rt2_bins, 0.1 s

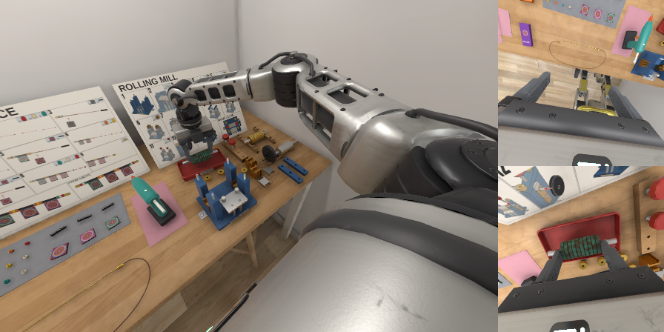R 557 -204 68, 0 0 -100, -14 -99 0, 71. L 343 207 351, 0 0 -100, 0 -100 0, 110. Base. Head -40 46. Camera 102 -52 464, 53 -45 -72, -64 -77 0

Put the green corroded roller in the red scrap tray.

0 128 128 124 128 128 128 115 128 128 128 128 128 128 0 128 128 128 128 128
